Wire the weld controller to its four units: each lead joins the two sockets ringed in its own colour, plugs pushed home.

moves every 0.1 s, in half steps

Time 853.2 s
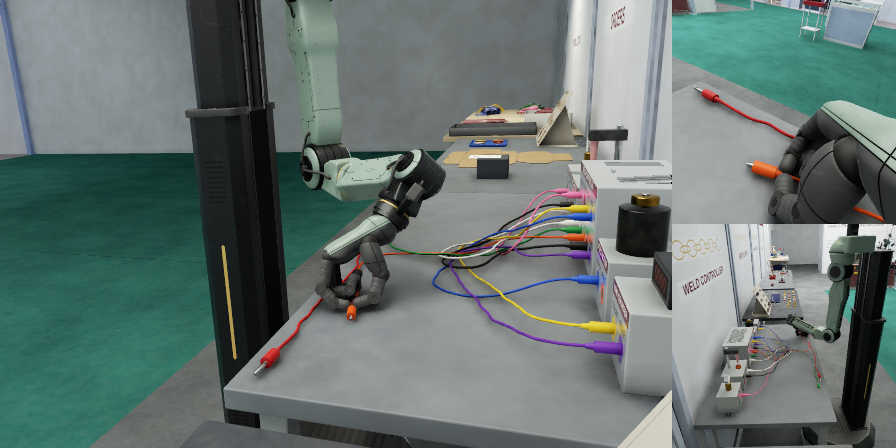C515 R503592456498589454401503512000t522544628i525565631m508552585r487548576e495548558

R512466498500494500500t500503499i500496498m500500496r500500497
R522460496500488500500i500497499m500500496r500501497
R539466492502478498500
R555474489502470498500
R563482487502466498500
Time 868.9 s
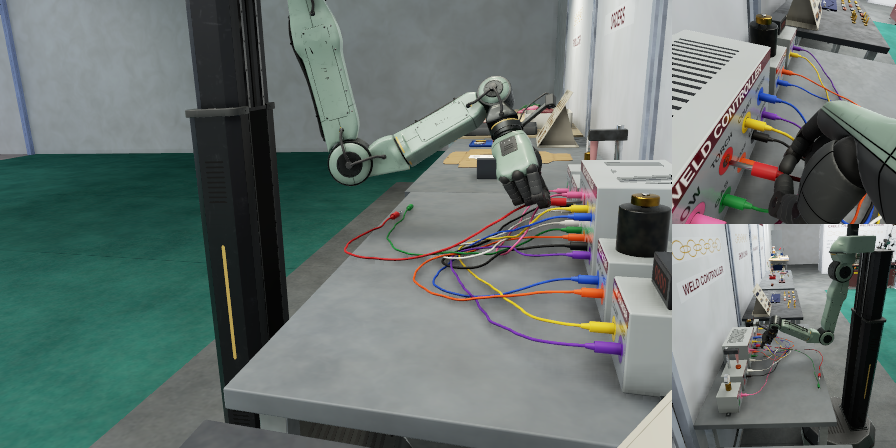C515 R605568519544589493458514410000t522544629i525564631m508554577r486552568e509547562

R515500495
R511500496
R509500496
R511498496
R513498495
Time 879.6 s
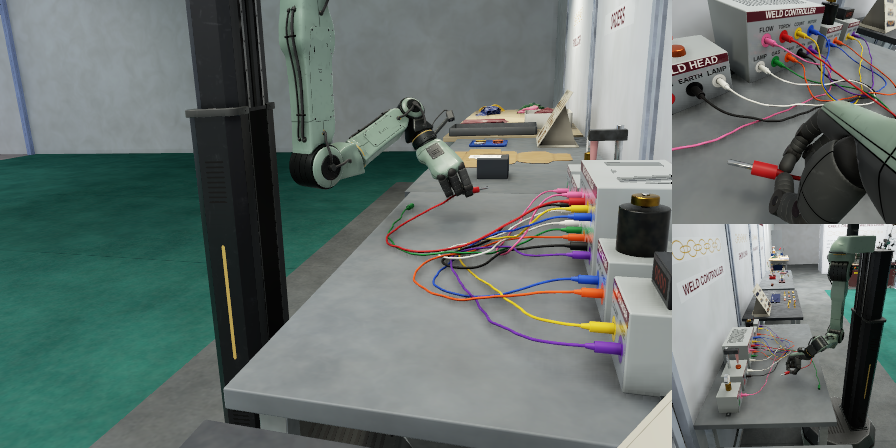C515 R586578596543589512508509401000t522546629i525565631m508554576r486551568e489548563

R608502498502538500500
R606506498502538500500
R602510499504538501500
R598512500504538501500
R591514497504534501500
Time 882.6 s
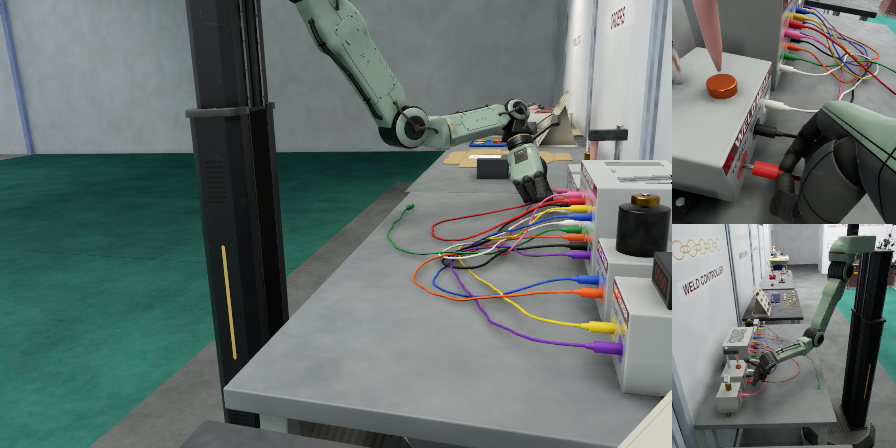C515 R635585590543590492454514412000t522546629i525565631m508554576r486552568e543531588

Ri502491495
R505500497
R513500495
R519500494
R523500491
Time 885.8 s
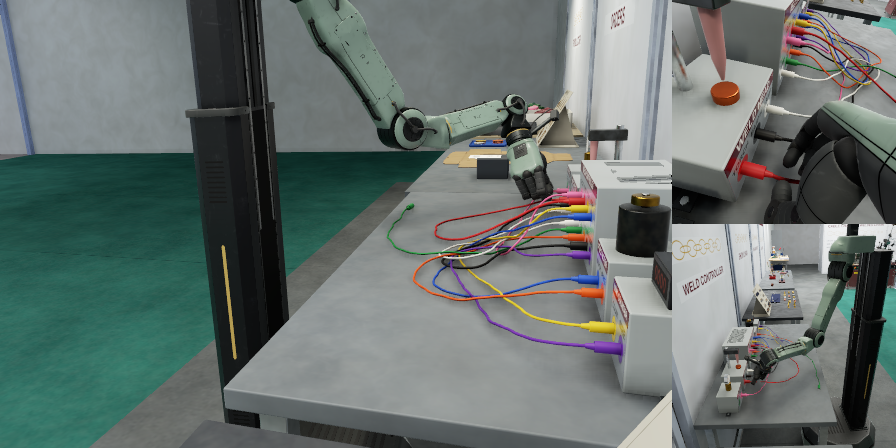C515 R633581591543590494459514410008t522536628i524575629m508552589r487548579e540533588

R426490517496472499500t500500501i500502501m500500501r500500501
R422502516496466501500
R419508515496464501500t500499501
R417508515496464499500
R415506514496462499500
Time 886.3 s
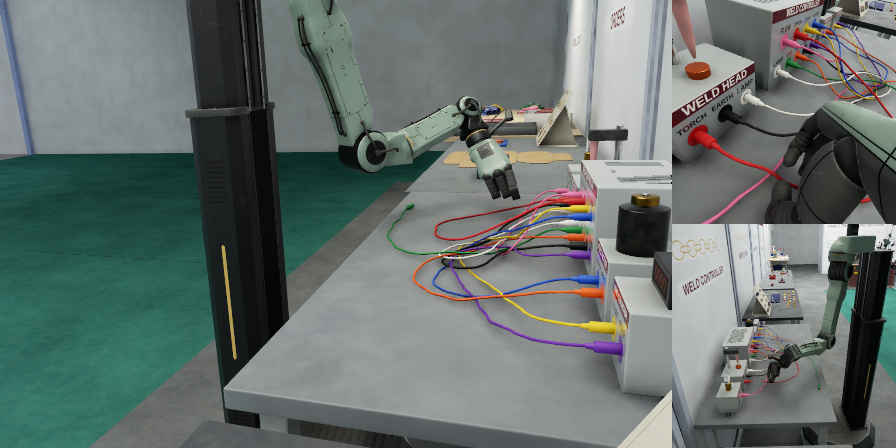C515 R612580596544590505488511401009t522536629i524577630m508552590r487548580e515544580

R413504514496462499500
R411502514498464498500
R411500514498464498500
R411500514498464498500
R411502516498464498500
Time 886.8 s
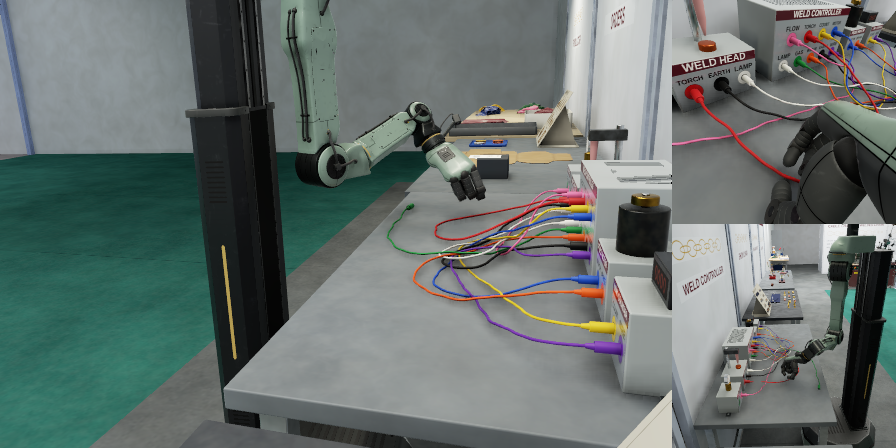C515 R587581601542589517524508403009t522536629i524577630m508552590r487548580e490548564

R413504516498462500500
R415506516500462500500
R417506513500464498500
R417506513500464498500
R417504513500462500500
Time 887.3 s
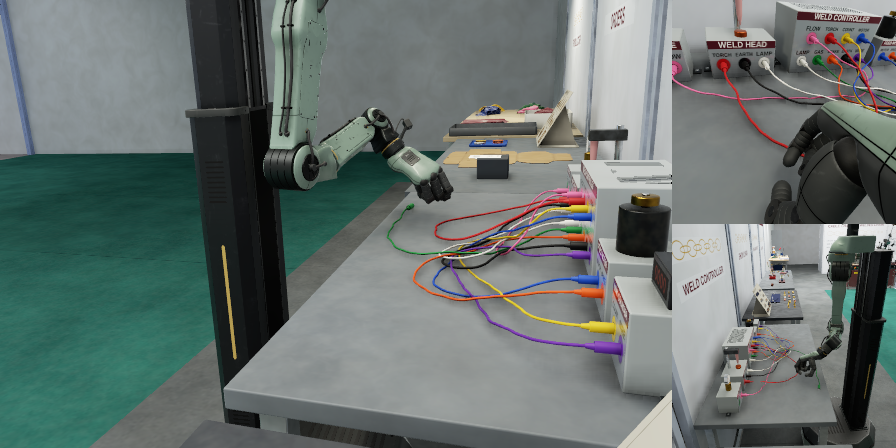C515 R564581605535589529556505417009t522536629i524577630m508552590r487548580e476545541

R417502513500462500500
R420504510500464500500
R429506511500468500500
R450512515502476500500
R473516516502484500500
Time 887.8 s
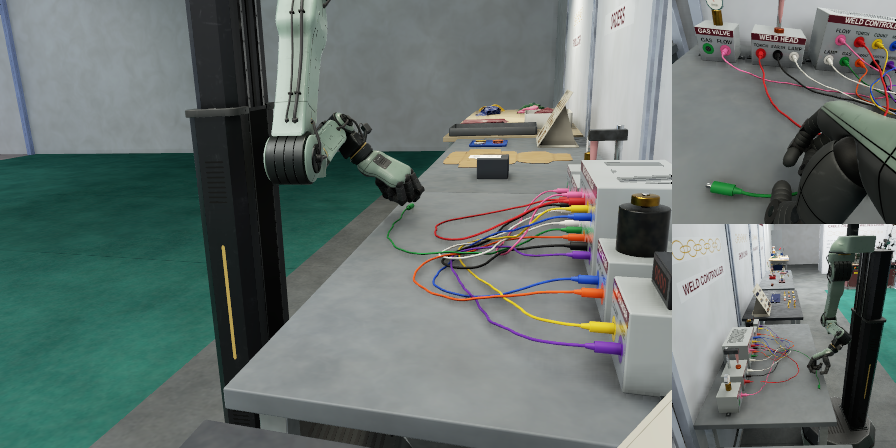C515 R544583609527589538578503438009t522536629i524577630m508552590r487548580e480538521

R490512510500492502500
R497506505
hold
hold
hold
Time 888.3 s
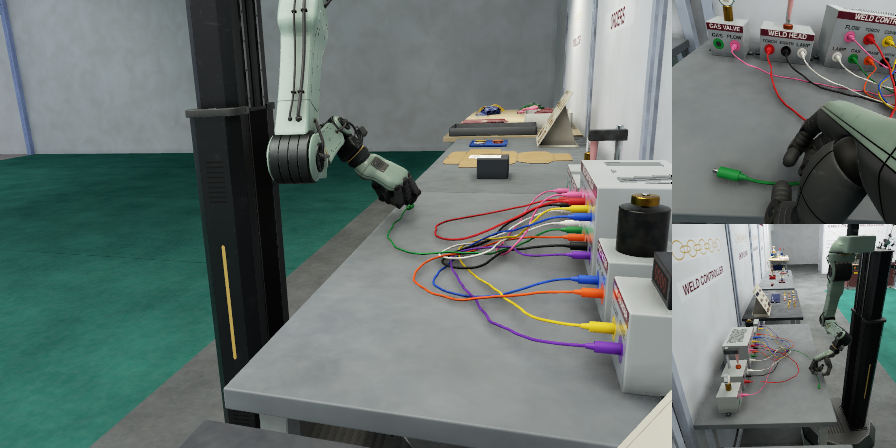C515 R542584610525589539580504440009t522536629i524577630m508552590r487548580e481537520

hold
R509502512500504500500
R516504527500510500500
R525508544498514500500
R529516551498516500500
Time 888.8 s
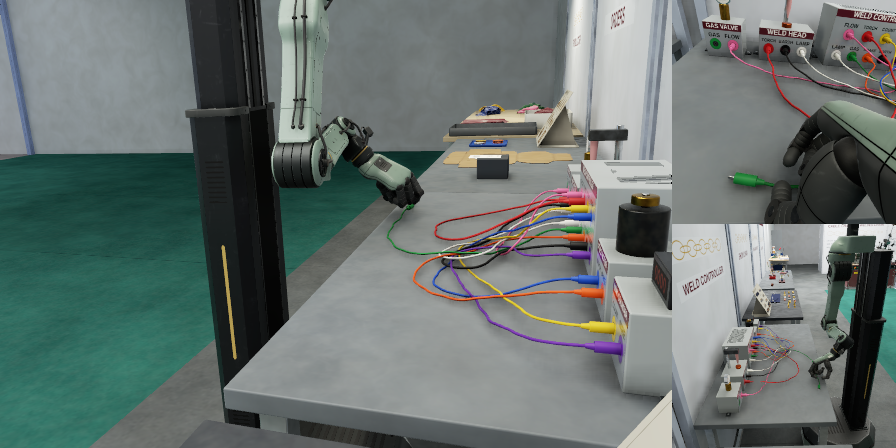C515 R547586617528589536575504434009t522536629i524577630m508552590r487548580e482541529

R522524538500512500500
R512530518500506500500
R503528504
R500522500
R498512500500500500500
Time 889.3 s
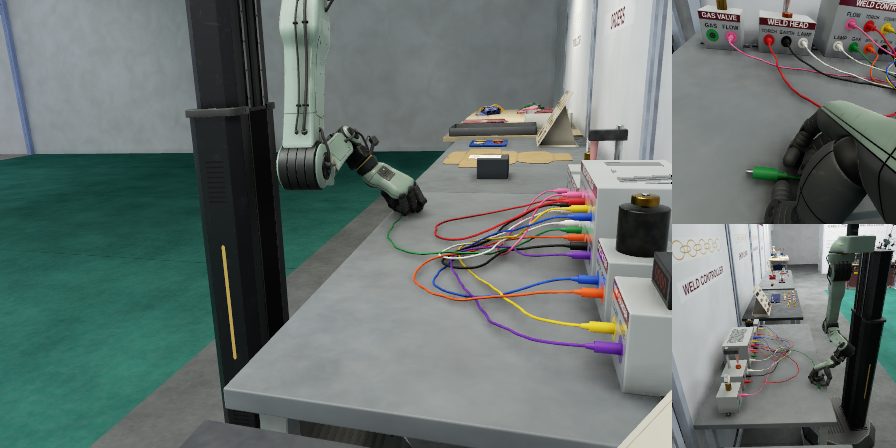C515 R549592621529589535572503431009t522536629i524577630m508552590r487548580e484544537

hold
Ri499500501
R500502500500500500500
Rt500502500i500499500
Rt500505500i500496500
Ri501495500
hold
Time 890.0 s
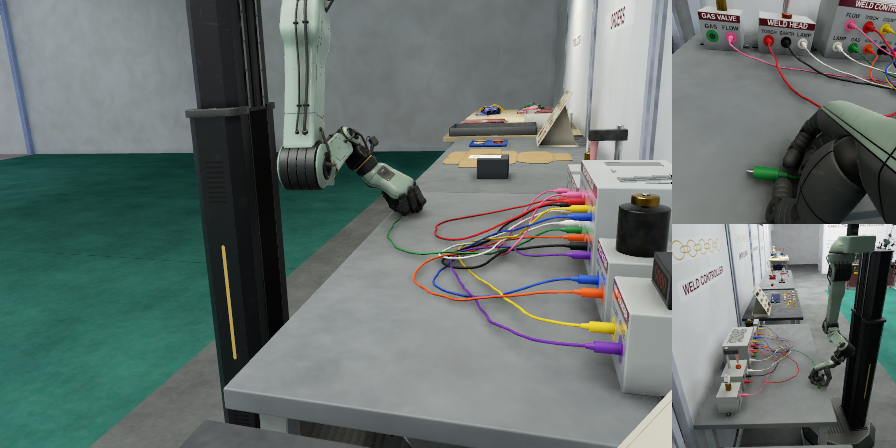C515 R549592621530589535572503431004t523540629i524574630m508552590r487548580e484544537

Ri501496501
Ri500496501
Rt500502500i500496500
Rt500503500i500495500
Rt499504500i500495500
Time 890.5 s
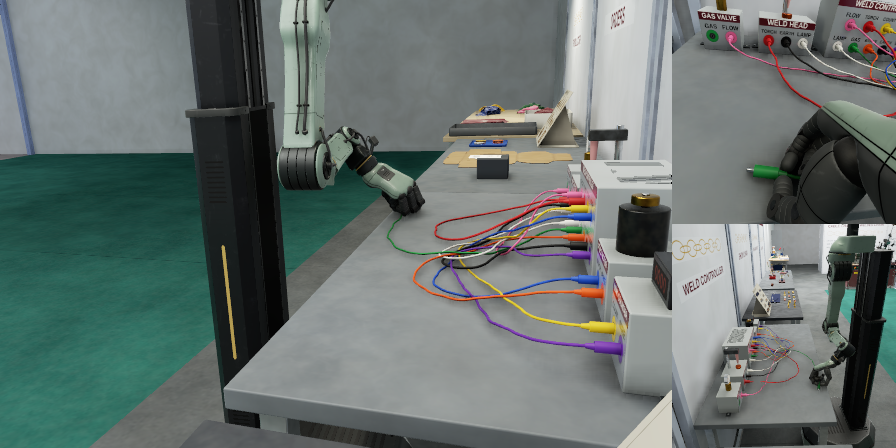C515 R549592621530589535572503431000t523542629i525568630m508552590r487548580e484544537

Rt499500500i500498500
Rt499501499i500499499m500500499r500500499
Rt500504498i501496498m500500497r500500497
Rt500506497i501495497m500499496r500500496
R500492498m500500496
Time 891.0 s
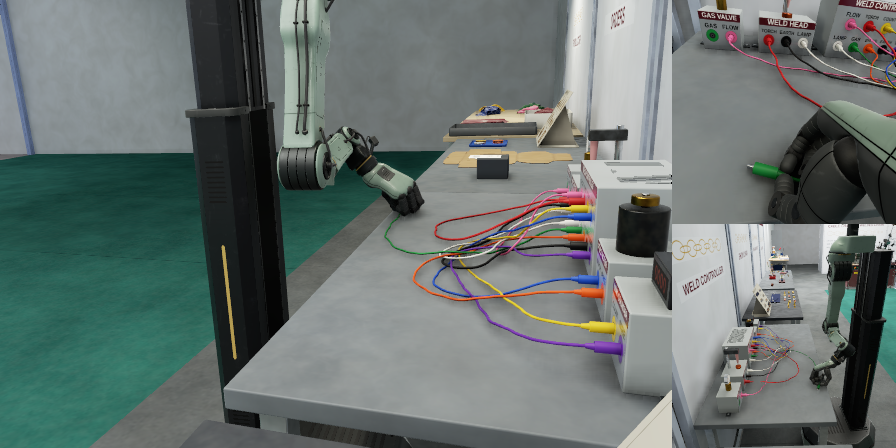C515 R549593621529589535572503431000t522544628i525565630m508552587r487548578e484544537

R504480499500502500500m500500496r500500496
R513468501500504500500t500504499i500497499m500500496
R523462501502508500500t500502500i500499500m500500496r500500497
R549464502502516500500m500500496r500501497
R577468505504524497500i500498499m500501497
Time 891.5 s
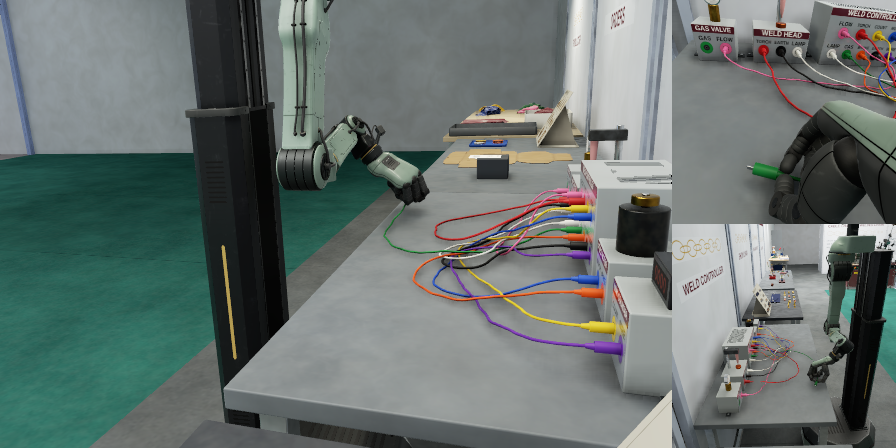C515 R555585621532589534567504426000t522544629i525565630m508552581r487549573e483546542

R593476505504530497500t501503499m500501499
R599482506504532497500i501497499r500501499
R599480506504532497500t501504498i501496498m500500499r500501498
R599476504502532498500t501505498m500500498
R598472502502532498500i501495498m500501497r500501498
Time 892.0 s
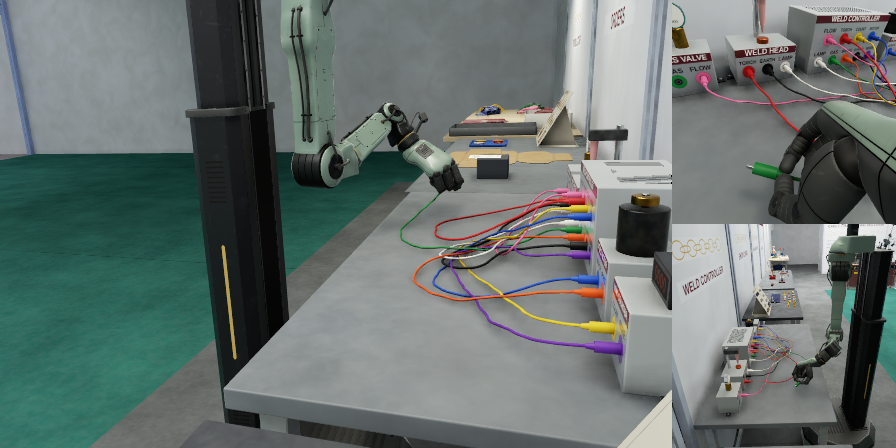C515 R582578622541587526543506410000t522544629i525565630m508553579r487550570e492548565

R599472504503532495500t501506497r500501498
R599474506503530495500m500501498
R599474504501530496500i501494497
R598474502501530496500
R597476504504530497500
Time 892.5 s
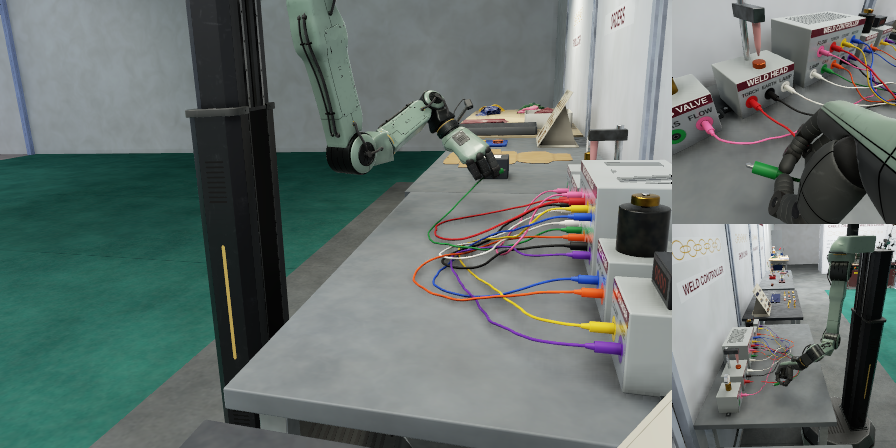C515 R610571622550585515516508402000t522544629i526564630m508554576r487551568e513544585

R599476504504532497500
R598476502503530495500
R592476501503528495500
R584476499504526497500
R563480499502518498500
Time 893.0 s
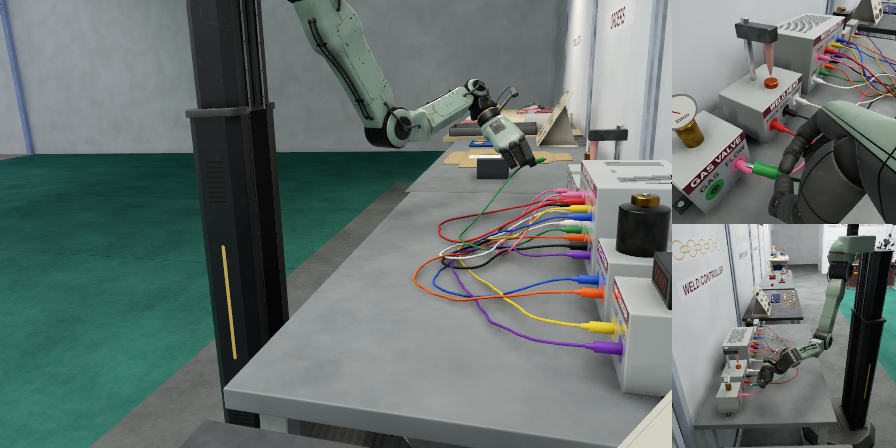C515 R636565622555584503488511401000t522544629i526564630m508554576r487551568e537530600

R543488501502510498500
R520494500
Rt501505498i500496498
R498500500t500503499i499498499m500499501r500500501
Rm500499502r500499502
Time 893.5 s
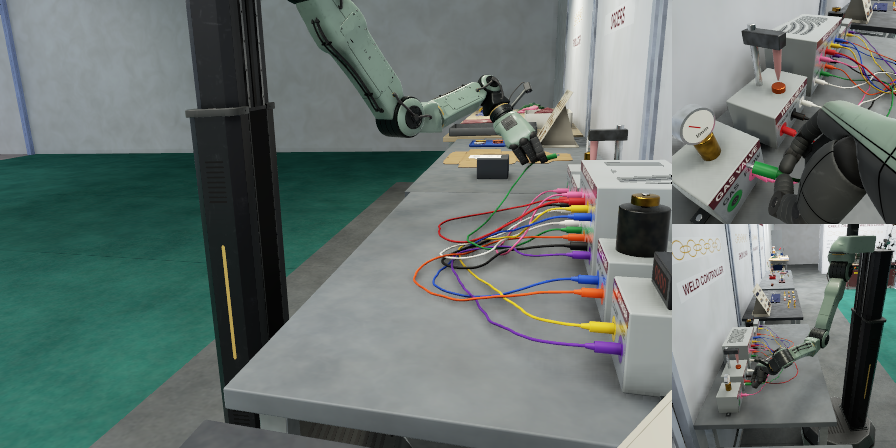C515 R642563622556583501484512402000t522544629i525564630m508554576r487551568e543526602

Ri500498499m500499503r500499503
Rm500499503
hold
R500500500500502500500
R498500500 B501500500
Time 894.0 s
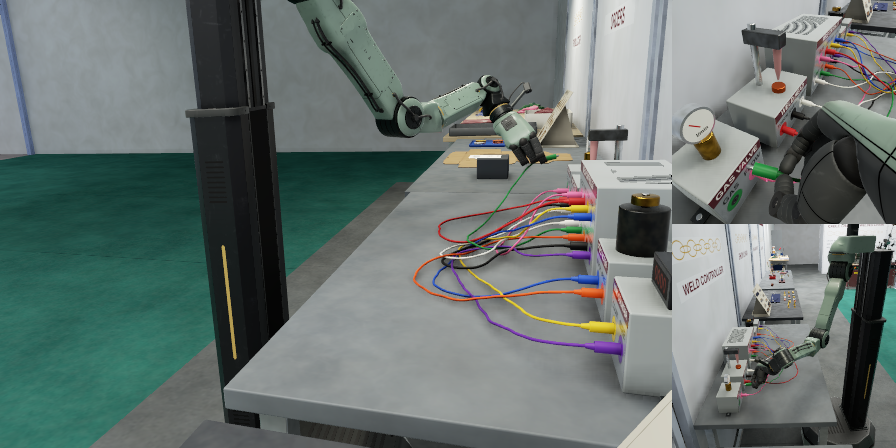C515 R642563622556583500484512402000t522544629i525564631m508553580r487550571e543526603

R494498501 B503500500
R490500502 B505500500
R486500503 B507500500
R482500504 B509500500
R478500504 B511500500
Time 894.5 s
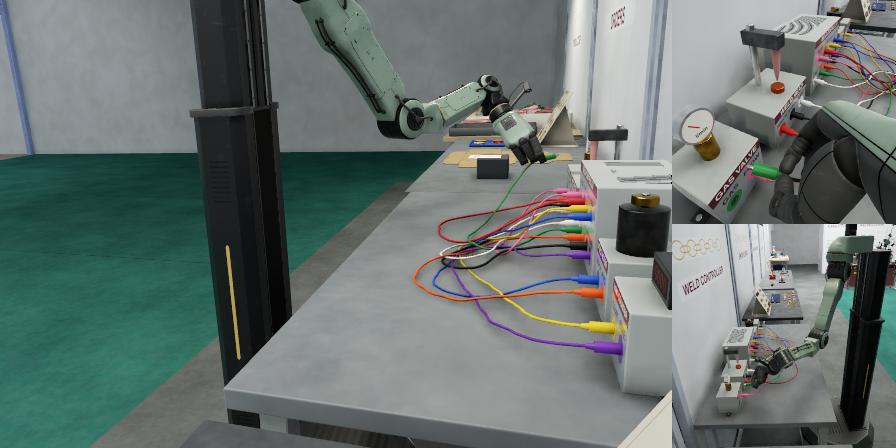C515 R641563622556583500483512402000t522544629i525564631m508553580r487550571e544528602

R477502505 B513500500
R475500507 B514500500
R473500508 B514500500
R471500506 B515500500
R469500508 B515500501
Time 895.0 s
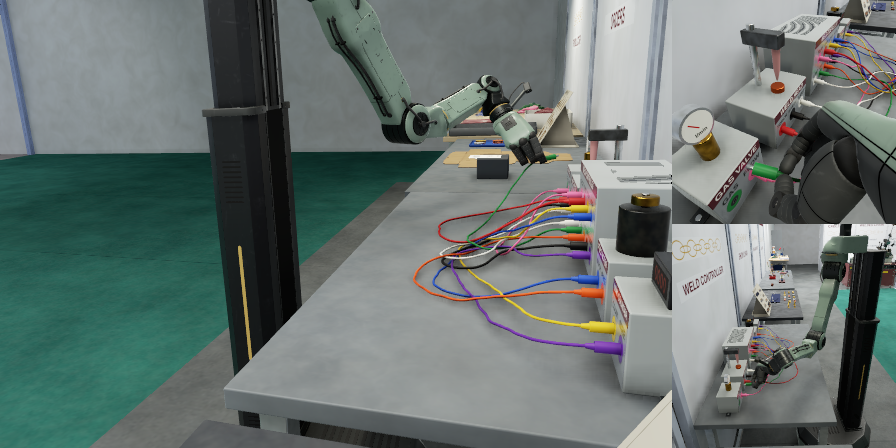C515 R641563622556583500483512402000t522544629i525565631m508553580r487550571e546531599

R471500508 B516500501
R471500506 B516500500
R473500506 B515500500
R473500506 B514500500
R473500506 B513500500
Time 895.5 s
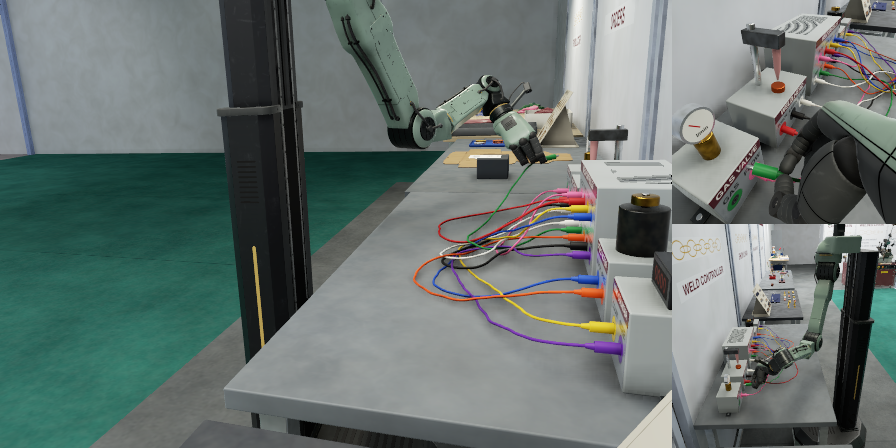C515 R642563622556583500483512402000t522544629i525565631m508553580r487550571e549533596

R477500507 B512500500
R481500506 B510500500
R484500503 B508500500
R488500502 B507500500
R490498502 B505500500
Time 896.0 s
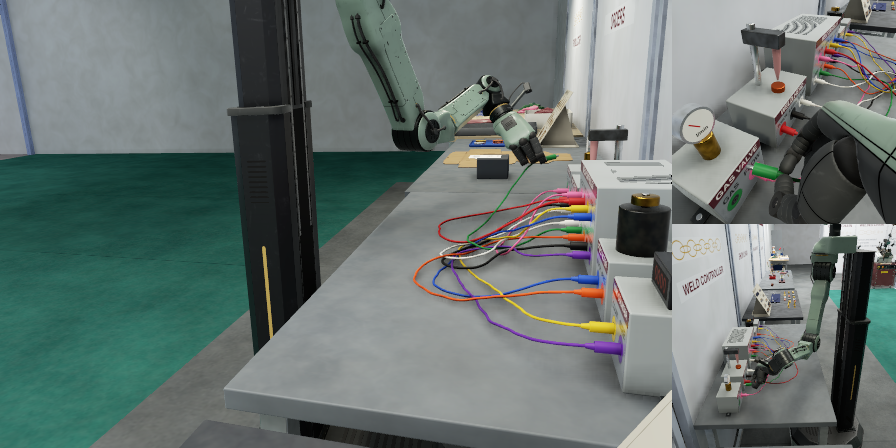C515 R642563622556583500483512402000t522544629i525565631m508553580r487550571e552535595

hold
R498500500
hold
hold
hold
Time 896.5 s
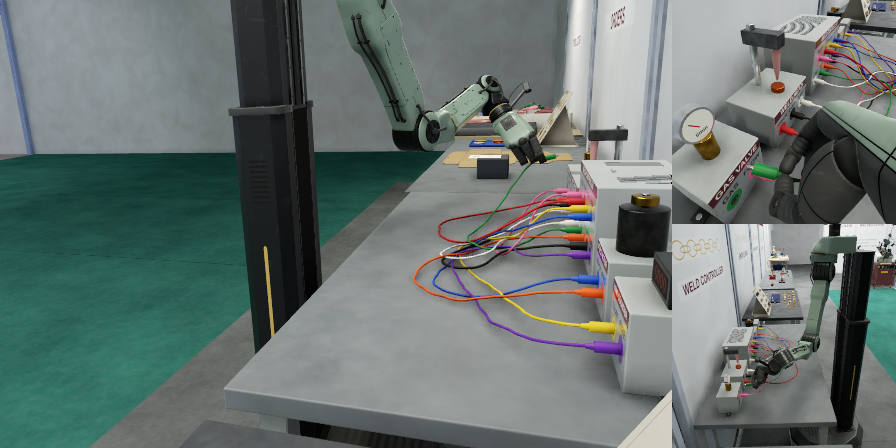C515 R641563622556583500483512402000t522544629i525565631m508553580r487550571e552535595

hold
R502518508500504502500
R505536515503508504500
R509552523504514507500
R512564526506518511500t501504498i501497499
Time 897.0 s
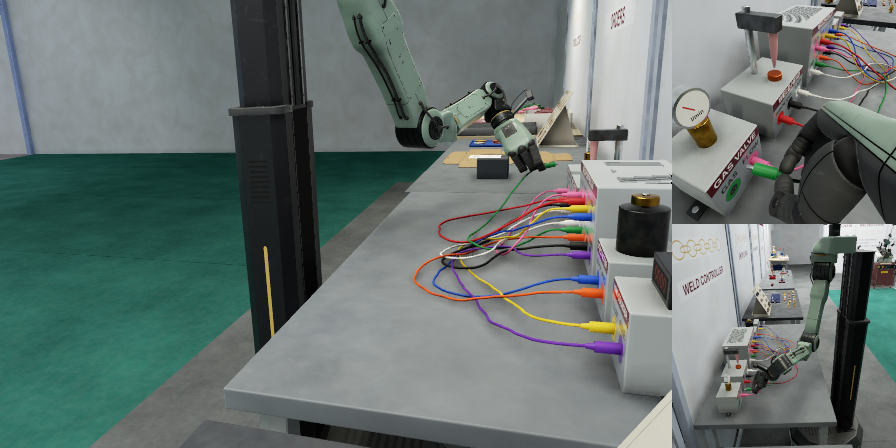C515 R642571625553585498477512403000t522544629i525565631m508553580r487550571e555532598

R509562525507520513500t501505498i501496498m500501500
R504552522507520515500m500501498r500500498
R509538512506516511500t501506497i501495497r500501498
R518522500504508507500t501507497i501494497m500501497r500501497
R521510494
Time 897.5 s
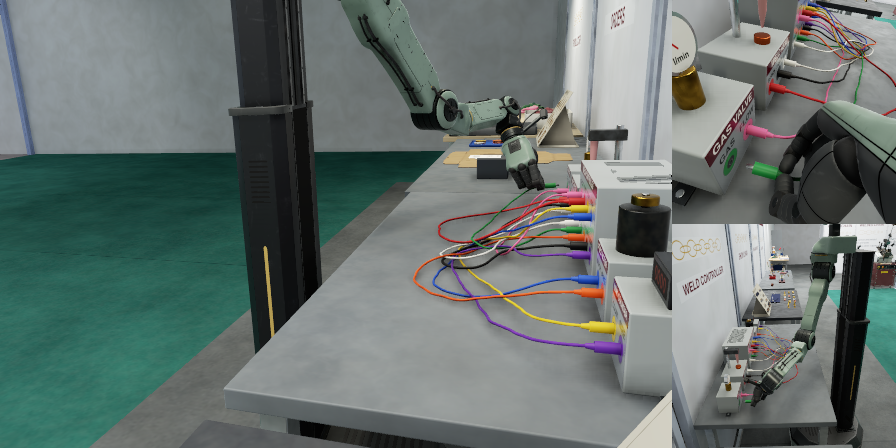C515 R645584629544590494461513409000t522545629i525564630m508554578r487551569e566522605

hold
Rt501505497i500496498m500500499
Rt501503498i500497499m500499501r500500501
Rm500499502r500499502
R502502500500502500500t501504498m500499503r500499503
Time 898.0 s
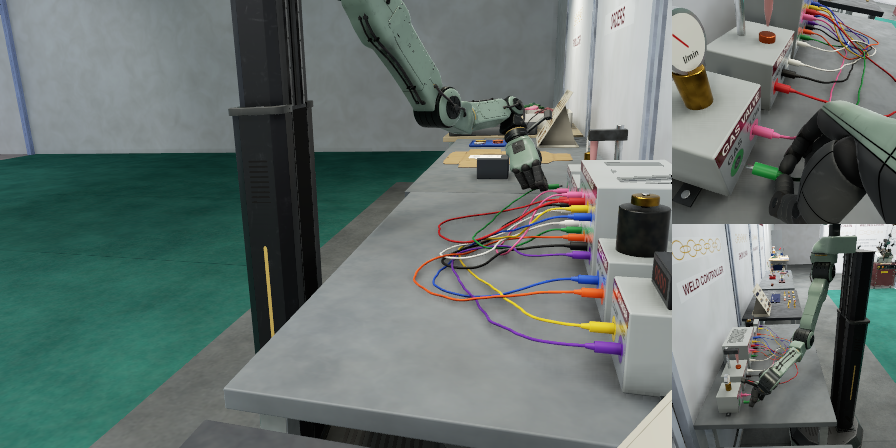C515 R647584629544590495461513409000t522544629i525564631m508553577r487551569e567522605

R506504499500506500500
R508504498500508500500
R508504498502506500500
R508502498502504500500
R511500496
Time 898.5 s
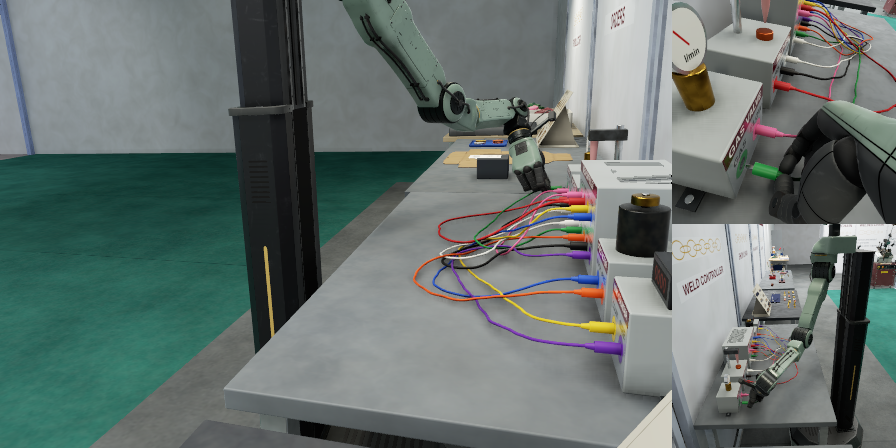C515 R649585628544590493456514411000t522544629i525564631m508553579r487550571e570519606

R513496495
R511496496
R511494496
R513496495t501505498i501496498r500500499
R515496495t501506497i501495497m500501498r500501498
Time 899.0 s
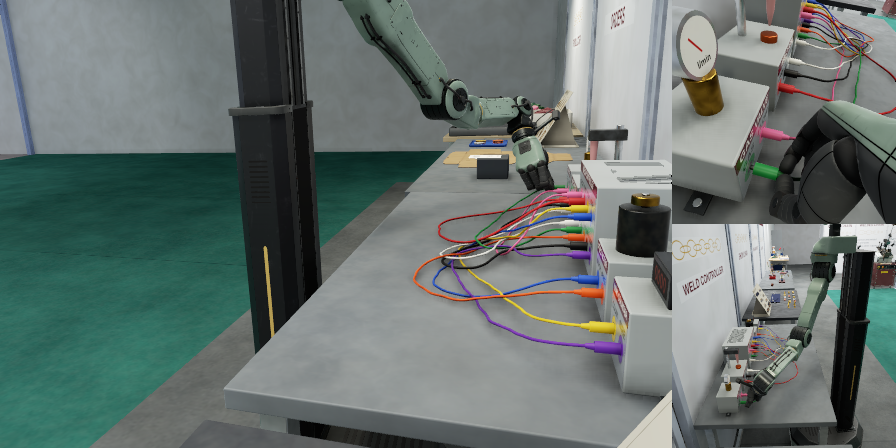C515 R651584628543590493456514411000t521545629i525565631m508553579r487550571e572517606

R517496494i501494497
R519496494t501507497m500501497r500501498
R517498494t502508496i502493496
R517498494
R518498496t502507496
